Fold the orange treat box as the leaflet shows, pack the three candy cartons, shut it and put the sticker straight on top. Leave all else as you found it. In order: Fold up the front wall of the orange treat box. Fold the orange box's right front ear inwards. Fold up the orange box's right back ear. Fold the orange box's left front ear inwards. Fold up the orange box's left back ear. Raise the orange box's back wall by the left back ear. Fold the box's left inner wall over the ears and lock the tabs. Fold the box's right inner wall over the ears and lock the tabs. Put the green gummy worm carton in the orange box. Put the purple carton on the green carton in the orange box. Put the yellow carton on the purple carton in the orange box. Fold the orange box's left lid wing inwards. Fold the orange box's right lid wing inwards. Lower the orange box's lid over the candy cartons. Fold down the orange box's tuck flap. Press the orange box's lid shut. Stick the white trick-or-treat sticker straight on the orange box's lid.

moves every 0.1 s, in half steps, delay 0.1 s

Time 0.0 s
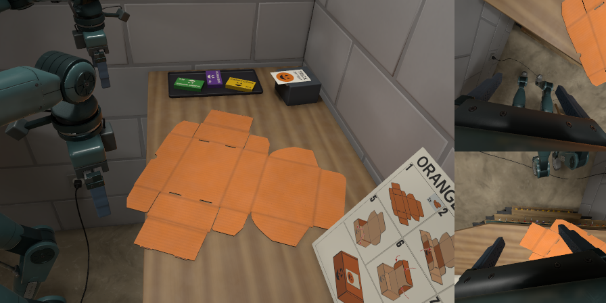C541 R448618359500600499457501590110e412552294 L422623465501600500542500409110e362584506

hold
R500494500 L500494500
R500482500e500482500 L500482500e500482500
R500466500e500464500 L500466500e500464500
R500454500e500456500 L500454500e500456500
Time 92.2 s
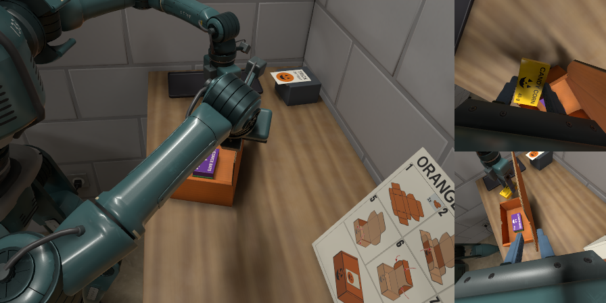C541 R509605384510575566598503482028e454587297 L501640460500600500553500415051e445581509

L483500388500562500500
L483500390498560501500e558500442
L486500400498554501500
L488502417500546500500
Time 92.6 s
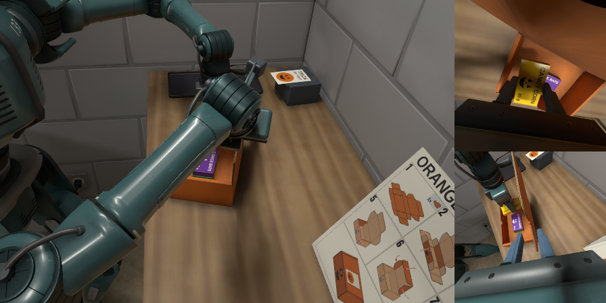C541 R509605384510575566598503482028e454587297 L497640432500600500503500400051e458583497

L492512448500528500500
L497520479498512501500
L497516495
hold
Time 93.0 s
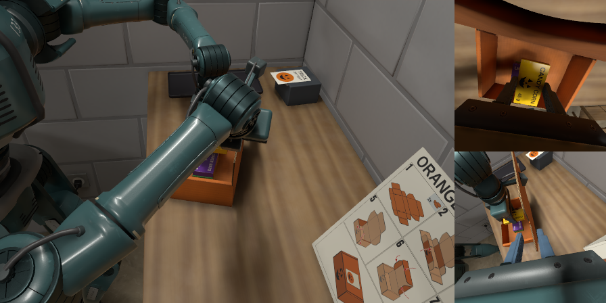C541 R509605384509575566598503482028e454587297 L496643422500600500484500401051e464584489

hold
hold
L503516501500500500496
L504532500
L504542500
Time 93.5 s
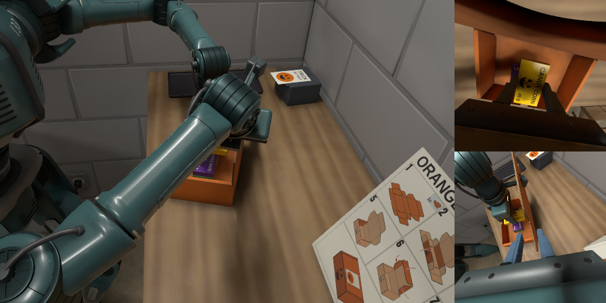C541 R509605384510574566598503482028e454587297 L496644422500600500484500401051e464585489

L504544500
L504538498
L502526499499500498510
L500512500499500498506
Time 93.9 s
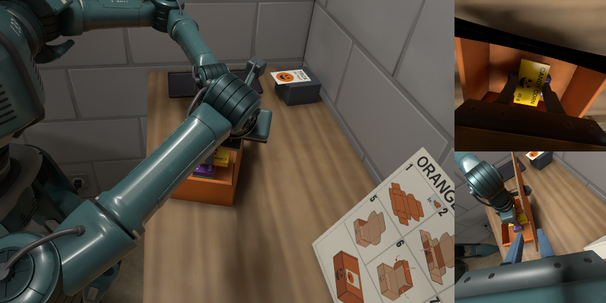C541 R509605384510575566598503482028e454587297 L497653422499600500484500401051e464589488

hold
L500500500
L500500500500500500510
L500498500
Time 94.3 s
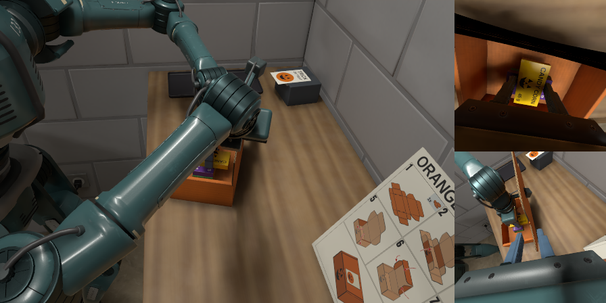C541 R509605384510574566598503482028e454587297 L497655422500600500484500401057e464590488

L500490500
L502466499
L501440502500498500497
L499420521499494503500
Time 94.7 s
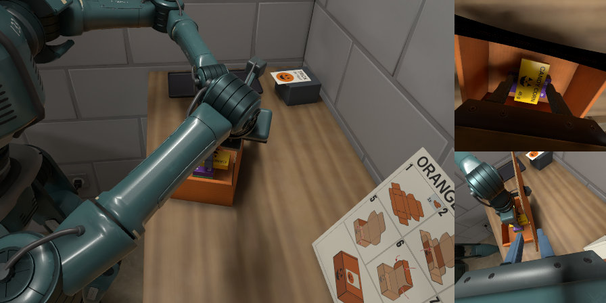C541 R509605384509574566598503482028e454587297 L497652422500600500484500401067e464588489

L499414543497486504490
L497432571494478505500
L495454594491472509493
L496466605489468510500
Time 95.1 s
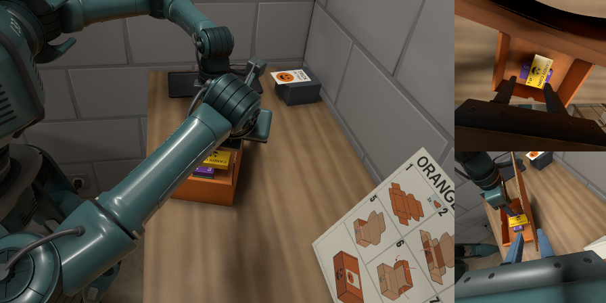C541 R509605384509574566598503482028e454587297 L496635431498600497495497400056e459582496

L497468606489466510492
L502470604488462512500
R501502502 L511468599487452513494
R503514514 L528472580482440518500e470488520
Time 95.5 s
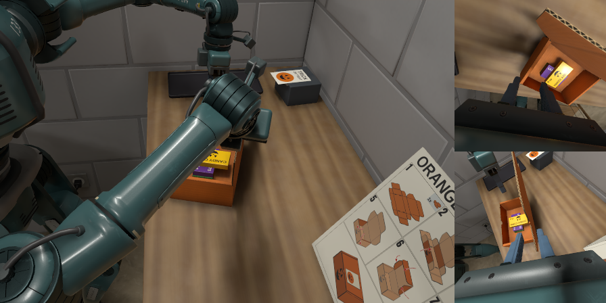C541 R509605384509574566598503482028e454587297 L496628452493599488517490402041e444579510

R506526526500498500500 L546476557479430521496
R508536534 L558480540478424522500
R508540538499498498500 L562482530478422522495
R510540542 L566482525477424520500
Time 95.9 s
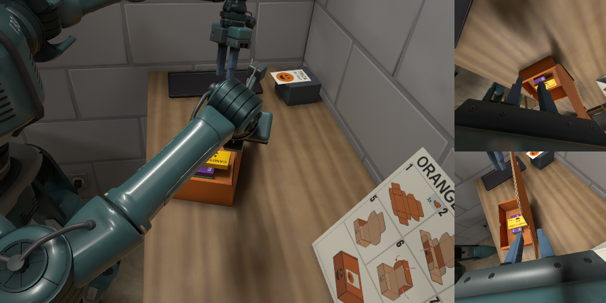C541 R510610389509574566599503483028e455588301 L505622469490594466569482429031e441578512

R510542542 L570484519478426520492
R509536536502498499500 L578498490483444515500
R506526526502498499472 L584512458489464510497
R504514512 L564522439496482504500e555504457
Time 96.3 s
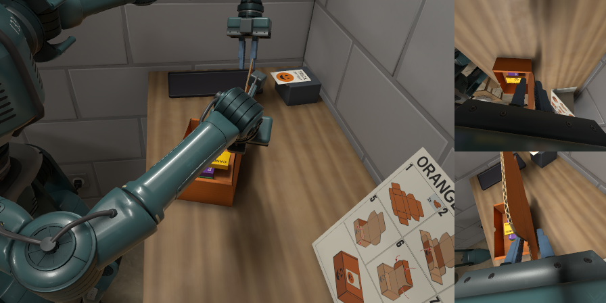C541 R512619398509574566599502485028e457592308 L521619471499585448596487477018e447579507

L535528436e531504472
L511522450
L499516467
L496508484
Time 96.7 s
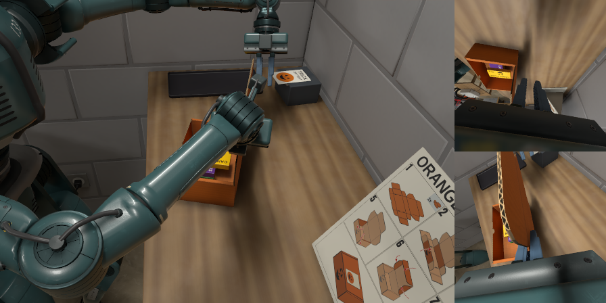C541 R513621400509574567599502485003e457594310 L530624459502584446598488485015e456581500

R500498500
L500500500
hold
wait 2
R500498500
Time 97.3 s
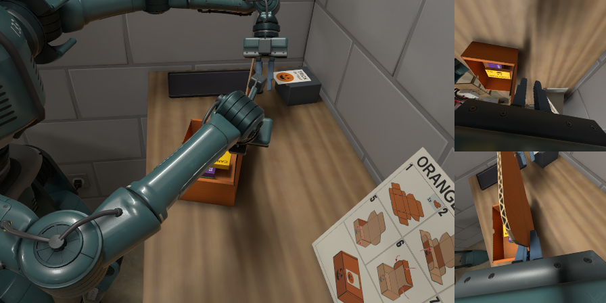C541 R513620400509574566599502485003e457593310 L530625457502584446598488485015e455581500

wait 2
R500498500500500500500 L483502502499500503513
L468502503496500504525
L463502498495500507500
L465502488494500510526
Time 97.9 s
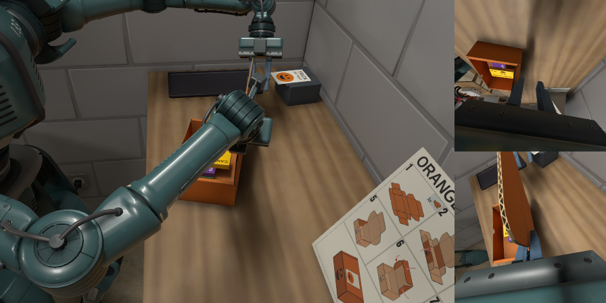C541 R513620400508574566599502486003e457593310 L525625457500583444598490485030e453582502

L468502476490500512500
L470500466487502511512
L475500459487502511500
L480500454487500511500
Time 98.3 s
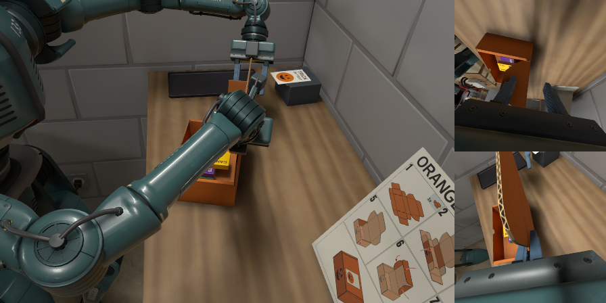C541 R513620400508574566599502486003e457593310 L518625452493579439599497485056e450583505

L485500452487500511500
L489500452487500509488
L498502454488498504500
L503502461489498501476
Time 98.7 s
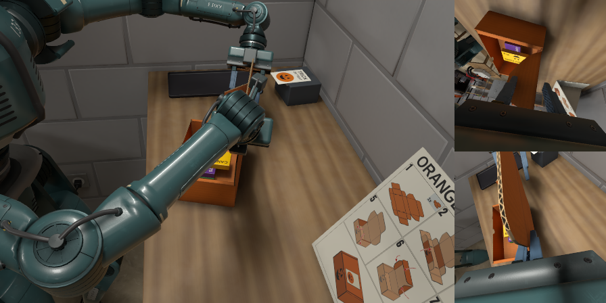C541 R513620399509575566599502485003e457593310 L516626441488572432599502485048e452585503

L505502475492500502500
L508504489496500500479
L507504496
L506502499500500500480
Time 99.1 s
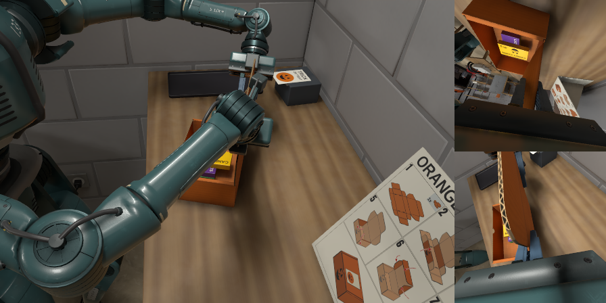C541 R513620400509575566599502484003e457593310 L517626437488568428599502485016e453587501

L504500500
R500498500502500499515 L503500501
L503500501
R498496496
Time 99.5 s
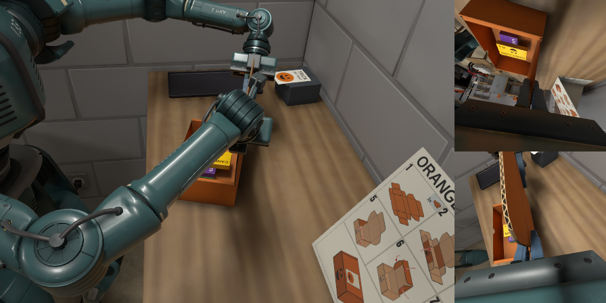C541 R513620400509574566599502485010e457593310 L518626437487569428599502484006e454587501

R498480479 L500500500498498501500
R498460461
R501450444496500500500
R507454432489500496500
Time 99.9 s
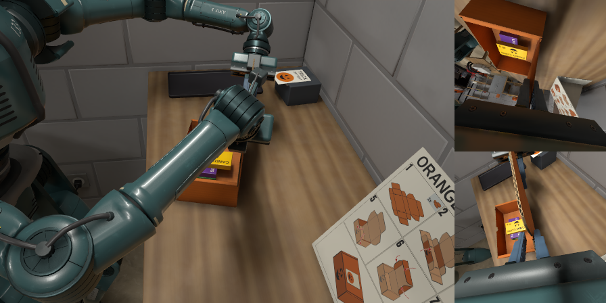C541 R512614394509574566599502485018e457591306 L518626437488569428599502485006e454587501

R521482425479500488500
R533516428471500483497
R528548453478500486500
R513564482490500494500
